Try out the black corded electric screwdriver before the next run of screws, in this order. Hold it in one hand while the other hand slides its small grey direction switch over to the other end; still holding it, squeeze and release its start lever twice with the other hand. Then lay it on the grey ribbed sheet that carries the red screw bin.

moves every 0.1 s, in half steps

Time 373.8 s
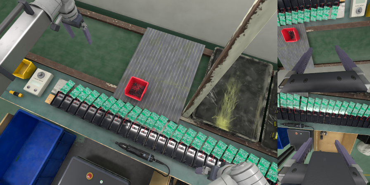C568 R553674243500600500592500461080e531611231 L428674384500600500408500539080e418611361

R498498499500500500486 L498498499500500500464
R498498506504498499500 L502498482496496499500
R496498516509494499500 L509498457491488497500
R495496526515490501500 L517496425486482493500
R492494533521486501500 L522494404482476491500
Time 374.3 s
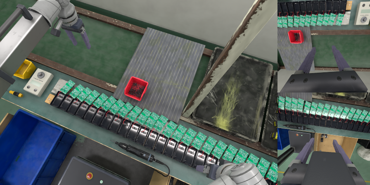C568 R553674247500600508594503466066e531611231 L431674373504600492405506530052e418611357

R491492537523486500500 L526492393479472492500
R486490538523486500500 L532490390477472492500
R486488538523484500500 L532488395476472489500
R486486538523484500500 L533484397476472489500
R484482537523486500500 L537482399476472489500
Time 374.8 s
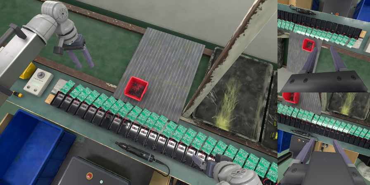C568 R550672257497596529598509481066e529612228 L440671345516595475401517501044e418612340

R483480536525486501500 L540480397476472491500
R481480534525484501500 L539480404477472492500
R479478533523484500500 L541476404478472490500
R479476533523484500500 L542474409476472489500
R478472530523486502500 L542472413476472489500
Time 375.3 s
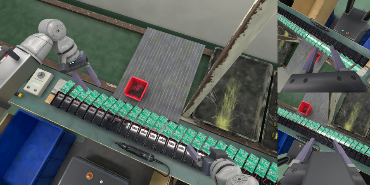C568 R545666266491587548599512497066e528611226 L451666319532587462407522472044e418611323

R477472528523486502500 L543472418478472490500
R475470527523484500500 L545470418476470489500
R473468526523484500500 L545468423476470489500
R474466525525486501500 L544468427476472489500
R473464522525486501500 L545466429476472489500
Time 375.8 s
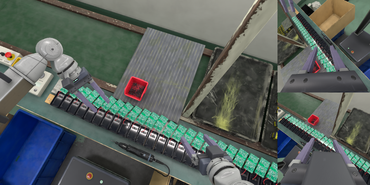C568 R539659273483575564599511513066e526612223 L463658298550574456420521444044e417612306

R472464519523484500500 L544466433478472490500
R470462517523484502500 L543464435478472490500
R470460517523484502500 L543462439476472489500
R469458514523484500500 L541462445476470489500
R468458512523486500500 L540462449477470492500
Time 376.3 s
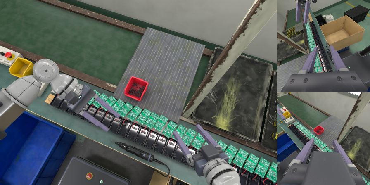C568 R531649278472559576595506530066e525612221 L475649281568560458440512421044e416612290

R469458508523486500500 L539462450478472490500
R468458505523484502500 L538462454478472490500
R471462504521486501500 L531468460480474491500
R476468502519488501500 L524474470484480492500
R485478501 L514482484489488494500
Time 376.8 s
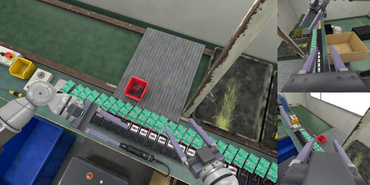C568 R524640279463545581591500542066e524612218 L483642271580548465460501409044e416612276

R493490502504498501500 L507490494494494498500
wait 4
L497498501
R497498501
L497498501
hold
R497498501
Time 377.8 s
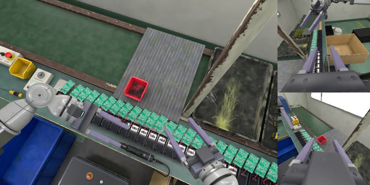C568 R524639279462544582591500542066e524611218 L484641271581547465461500408044e415611274

hold
hold
R498502499 L497502501
R498508499e500512500 L497510501e498512499
R499516502e502520501 L498518499e498520499
R499524502e502526501 L498524499e500526500
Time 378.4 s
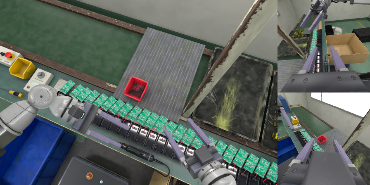C568 R523642279462544582591500542066e524614218 L484644270581547465461500408044e415614274

R497530501e500532500 L499530502e500532500
R498536499e500538500 L499536502e500538500
R498544499e500542500 L498544499e500542500
R500550500e501544503 L498550499e501544498
R499556502e501544504 L497554501e503544499
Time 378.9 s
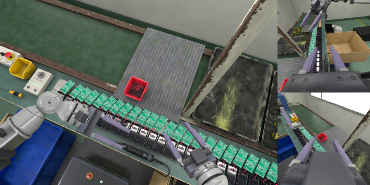C568 R524654279463545581591500542066e524624218 L484655270581548466461500408044e415624274

R497552501e499544502 L499552502e503544499
R497548501e500544500 L500550500e502544501
R498548499e500544500 L498550499e500544500
R500548500e502544501 L497548501e500544500
R499548502e502544501 L497548501e500544500
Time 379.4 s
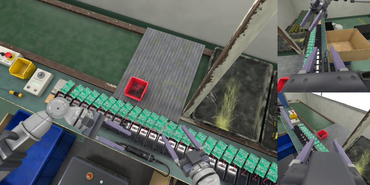C568 R524666279463545581591500542066e524636219 L484668271580549466461500408044e416636274

R497550501e499544502 L499550502e500544500
R497548501e500544500 L500548500e500544500
R498548499e500544500 L498548499e500544500
R500548500e502546501 L498550499e500546500
R500546500e502546501 L497546501e500546500
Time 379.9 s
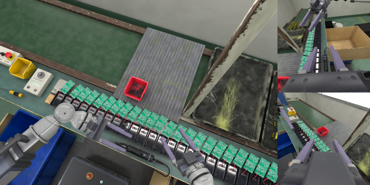C568 R524679279463545581591500542066e524649219 L484681270580549466461500408044e416649274

R497546501e500544500 L499546502e500544500
R497548501e500544500 L499548502e500544500
R498550499e500544500 L500550500e500544500
R500550500e502544501 L498550499e501544498
R500548500e502544501 L498548499e500544500
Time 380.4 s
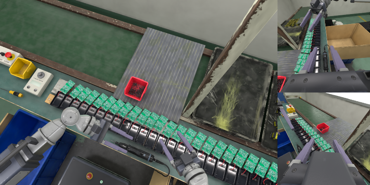C568 R523691279463546581591500542066e524661219 L484693270580549466461500408044e416661274

R499548502e501544503 L497548501e500544500
R497550501e499546502 L499550502e500546500
R497548501e500544500 L499548502e500544500
R498548499e500544500 L498548499e500544500
R500546500e502544501 L498546499e498544499
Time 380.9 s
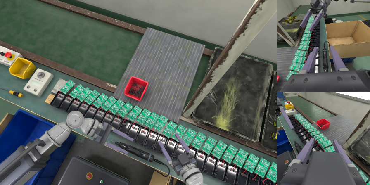C568 R523704279463545581591500542066e523674219 L484706270580548466461500408044e416674274

R500548500e502544501 L498548499e500544500
R498548499e500544500 L499550502e500544500
R498548499e500544500 L499550502e500544500
R499548502e499544502 L500548500e500544500
R499548502e501544503 L498548499e500544500
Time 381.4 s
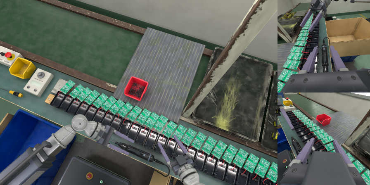C568 R523716279463545581591500542066e524686219 L484718271580549466461500408044e416686274

R498546499e500544500 L498546499e500544500
R498548499e500544500 L497548501e500544500
R500546500e502544501 L499546502e500544500
R499540502e502544501 L499542502e499544502
R499534502e503542499 L500534500e497542501
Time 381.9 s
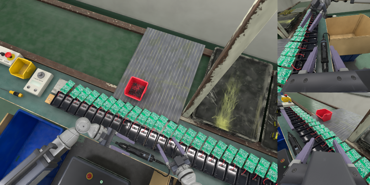C568 R523728279462544581591500542066e524699219 L484730271581548466461500408044e416699274

R498526499e501532498 L498526499e498532499
R498516499e501520498 L498516499e498520499
R498508499e500512500 L498508499e500512500
Re502506501 L500502500e500506500
R500500500 Le500502500
hold
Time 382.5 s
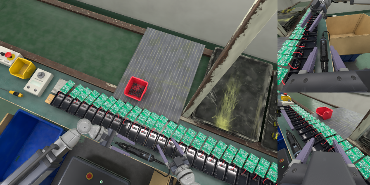C568 R523732279462544582591500542066e524704218 L484733270581547465461500408044e415704274

hold
L500502500
L503514499504500508500
L508530496508500514500
L511542498510500521500
L513548498510500525500
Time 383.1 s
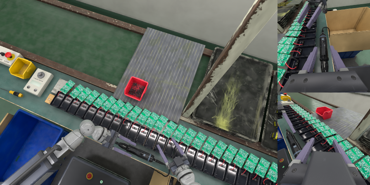C568 R523732279462544581591500542066e524704218 L485739270576556468461500408044e419704273

L511548498512500526500
L508544496511500523500
L504532499508500520500
L502520501504500512500
L500510500502500505500
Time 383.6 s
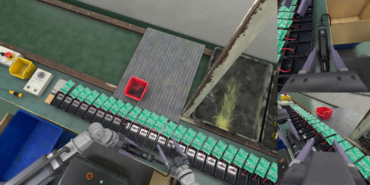C568 R523732279462544581591500542066e524704218 L488749269564572473461500408044e428704271

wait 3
L498498499500500500460
L498498499500500500460
L499498502500500500460
hold
hold
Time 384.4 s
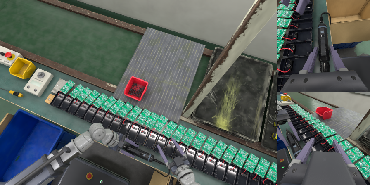C568 R523732279462544581591500542066e524704218 L488749269563573473461500408038e428704271

L498498499500500500462
hold
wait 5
R497494501 L500496500
R497484501e500488500 L500486500e500488500
R500470500e502472501 L500470500e498472499
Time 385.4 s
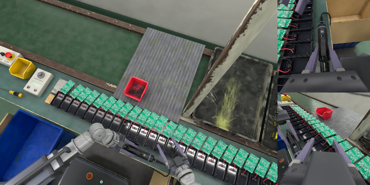C568 R523731279462544582591500542066e524703218 L488749269563573473461500408034e429703271

R500456500e503460499 L497454501e496460501
R498444499e503454499 L497438501499500497500e490454503
R497438501e501454496 L497434501e489454502
R497442501e503456499 L498438499e491456501
R500446500e503456499 L498442499e494456500
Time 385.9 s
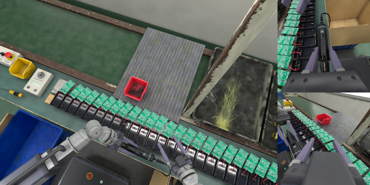C568 R523718279462542582591500542066e524691218 L488736269564571473461500408034e428691271

R498446499e503456499 L498442499e496456501
R498448499e500456500 L497444501e497456501
R497448501e500456500 L499444502e497456501
R499446502e502456501 L500442500e497456501
R500450500e502456501 L498446499e498456499
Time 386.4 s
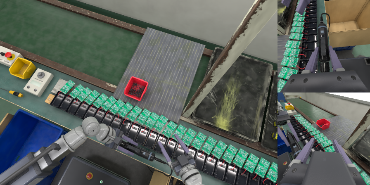C568 R523705279462542582591500542066e524678218 L488723269564571473461500408034e428678271

R498462499e499456502 L498458499e501456498
R498478499e499474502 L498474499500500500500e503474497
R497492501
hold
hold
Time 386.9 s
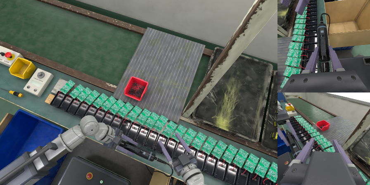C568 R523701279462544582591500542066e524673218 L488718269563572473461500408034e428673271

hold
R492496505501496498500 L496494511506506496500
R483496511503494499500 L494494521514512492500
R477494517503492499500 L493492531519516488500
R472494518503490497500 L493490536523520485500
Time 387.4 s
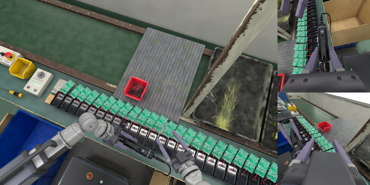C568 R520700282459543580589499546066e523673221 L487718274565572475453513413034e427673273

R472494519503488497500 L493490538527522484500
R472494519503488497500 L493490536526522486500
R470494519503488497500 L493488536526522486500
R470494519503488499500 L493488536525522484500
R470494519503490499500 L493488536525520484500
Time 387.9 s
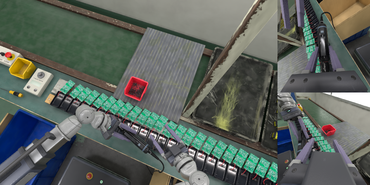C568 R513699287451542577583496555066e521673227 L486716284570568478439540431034e424673280

R470496517503490497500 L492488533524520486500
R469496516503490497500 L493486531526522486500
R469496516501492498500 L493486531526522486500
R469496516501494498500 L493486531526522486500
R469496516501494498500 L493484531526522486500
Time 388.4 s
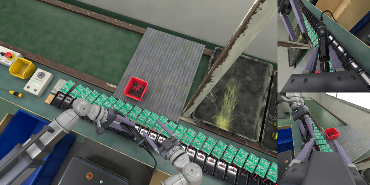C568 R505699291446541574579493561066e517673232 L484713293574565480434562457034e421673286

R469496514 L493484530526522486500
R469496514502498501500 L492484527524522486500
R467496514 L492486527527522484500
R468498512 L492486527527522484500
R468498512 L490486526526522486500
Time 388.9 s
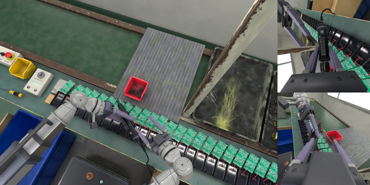C568 R496699295445541573578493562066e511673235 L483710300577560479437577488034e419673293

R468498512 L491486524524522486500
R468498512 L491484524524522486500
R468498512 L489484524526522486500
R468498512 L490486522526522486500
R470498512 L489486519524520486500
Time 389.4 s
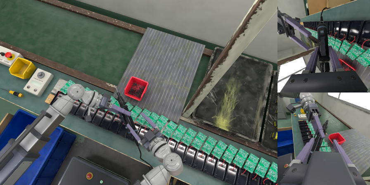C568 R488699299445541573578492562066e504673237 L480708306580555477448583519034e416673300

R477498511 L492488516519516490500
R483498506 L492492510513512494500
L496494505506506496500
hold
R498498499
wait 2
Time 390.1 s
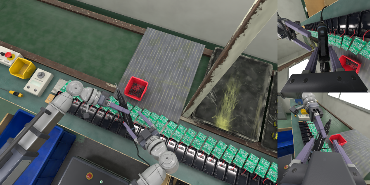C568 R485698300445541573578492562066e500673238 L480707308581554476454583530034e415673303

hold
R492510505495496496500
R485522512490494492500
R482528515486494491500
R480530514486494491500
